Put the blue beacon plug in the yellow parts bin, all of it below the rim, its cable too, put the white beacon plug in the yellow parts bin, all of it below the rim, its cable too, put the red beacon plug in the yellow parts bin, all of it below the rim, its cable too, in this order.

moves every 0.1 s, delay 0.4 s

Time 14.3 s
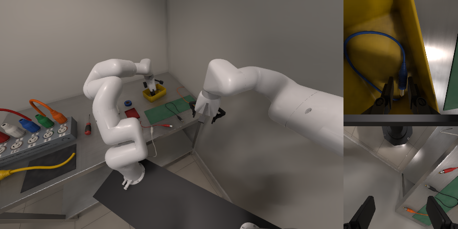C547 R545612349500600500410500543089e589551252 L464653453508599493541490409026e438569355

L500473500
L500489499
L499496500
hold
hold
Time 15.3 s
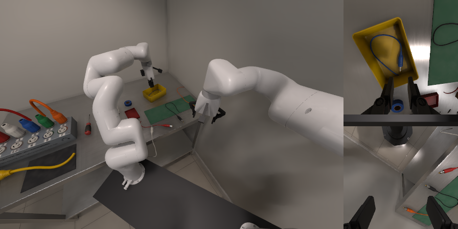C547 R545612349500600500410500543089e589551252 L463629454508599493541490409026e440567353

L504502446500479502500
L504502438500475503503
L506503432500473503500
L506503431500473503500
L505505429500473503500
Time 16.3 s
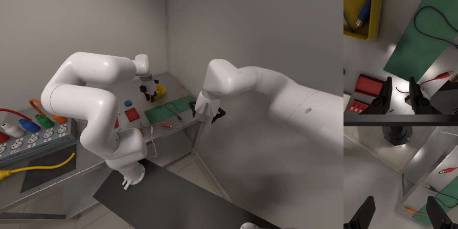C547 R545612349500600500410500543089e589551252 L467631407503600497588496453035e453549308

L505518448500480501500e514532446
L504515459500484501500
L502511472499489500500
L501507481500493500500
L501503492
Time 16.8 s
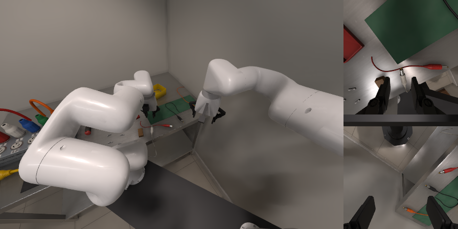C547 R545612350500600500410500543089e589551252 L470638375501600500600499495039e466559273

hold
hold
hold
hold
hold
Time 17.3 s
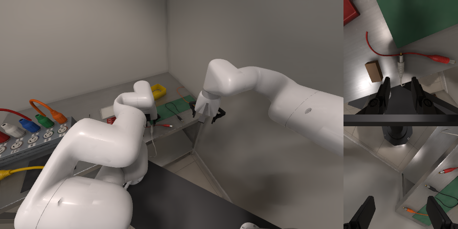C547 R545612349500600500410500543089e589551252 L471642364500600501599500511039e468570258

L500504500
L501511500
L501521500
L501527500
L500529499
L500527499e501495507
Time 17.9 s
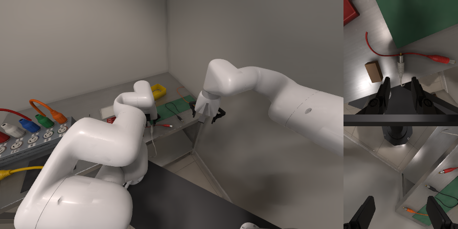C547 R545612349500600500410500543089e589551252 L471643365500600501599500510039e468569258

L500519500
L500511500500499500461
L500505500
L500503500
hold
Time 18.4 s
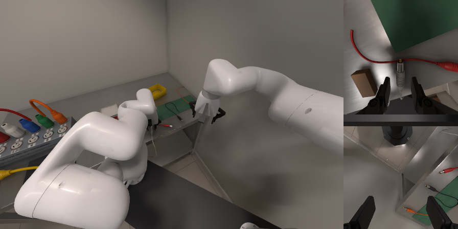C547 R545612349500600500410500543089e589551252 L471655364500600500599500510039e468566261

hold
hold
hold
L500497500
L500492500500499500500
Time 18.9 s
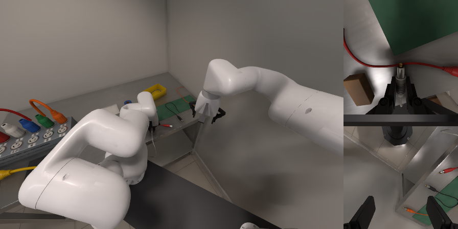C547 R545612349500600500410500543089e589551252 L471658364500600500599500511016e468565263

L500484501501498500500
L500478501500496500500
L500470500500495500500
L500463500499494500500
L500454500499493500500e508507496
L500449501499491501500e510505500
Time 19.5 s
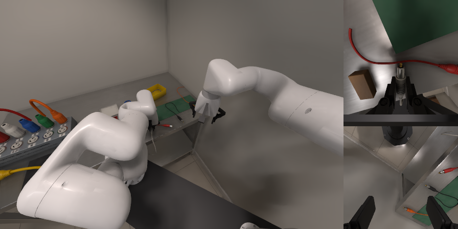C547 R545612349500600500410500543089e589551252 L471654365500600501599500513016e468567261

L500445502499490501500e510501504
L498446504499489500500e508495510
L495449509499488500500e507489517
L493454515499485500500e507485523
L489463523499483500500e507482529
